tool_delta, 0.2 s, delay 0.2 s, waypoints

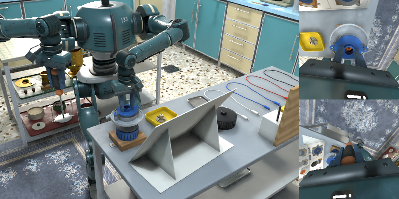R -309 498 920, 0 100 0, -94 0 34, 29. L -77 653 1024, 0 100 -1, -91 0 -41, 32. Base. Camera 822, 1 51 86, 100 -2 0

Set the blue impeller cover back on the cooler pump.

R501500500500499500471 L500500508500500500468 B500500500
